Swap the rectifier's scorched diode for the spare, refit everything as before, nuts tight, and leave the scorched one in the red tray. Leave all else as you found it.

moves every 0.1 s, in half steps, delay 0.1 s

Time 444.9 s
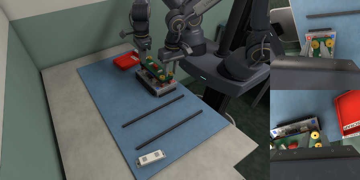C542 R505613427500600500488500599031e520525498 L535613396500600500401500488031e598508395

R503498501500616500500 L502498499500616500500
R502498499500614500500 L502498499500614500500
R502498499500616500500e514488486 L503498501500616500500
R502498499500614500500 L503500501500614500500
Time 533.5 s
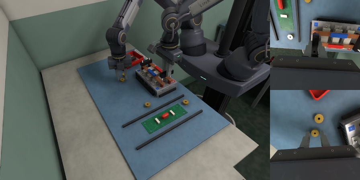C542 R478633416500600500599500512030e513534473 L531611393500600500451500587017e596510387

R502508499500500500470 L503514501
R500502500 L503524501
L502534499
L502526499
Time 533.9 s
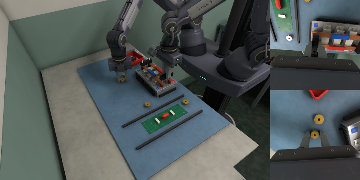C542 R478635416500600500599500512023e512535473 L531616393500600500451500587017e593511388

L503512501
hold
hold
L503500501500500500513
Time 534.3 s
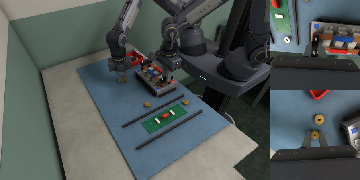C542 R478635416500600500599500512022e512535473 L531619393500600500451500587017e592512388

hold
hold
hold
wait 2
L502488499
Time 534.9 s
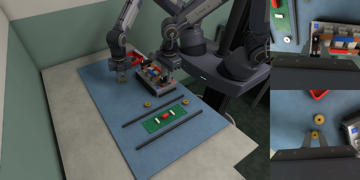C542 R478635416500600500599500512022e512535473 L531619393500600500451500587030e592512388

L502470499
L500460489
L497458469
L492474439
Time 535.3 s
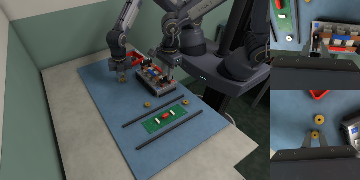C542 R478635416500600500599500512022e512535473 L530612391500600500451500587030e596510386

L490500412e491510476
L487522394
L487536392
L487546402
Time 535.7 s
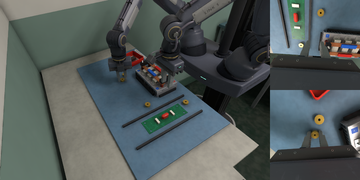C542 R478635416500600500599500512022e512535473 L527614371500600500451500587030e592514379

L489552410
R503500501 L491548431
L496538461
L500526483
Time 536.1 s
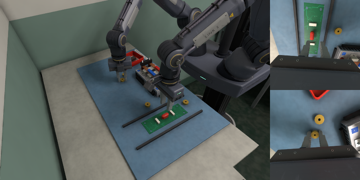C542 R478635416500600500599500512022e512535473 L525624354501600501451500587030e585520372

hold
L502500499
hold
hold
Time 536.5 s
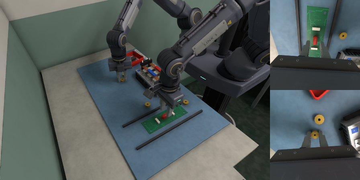C542 R478635416500600500599500512022e512535473 L525627353500600500451500587030e584521372

L501508502
L501518502
L500528500
L502532499
L503524501
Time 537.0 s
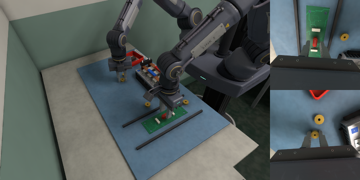C542 R478635416500600500599500512022e512535473 L524632352500600500451500587030e582523371

L503510501
L501502502
hold
L503498501500500500470
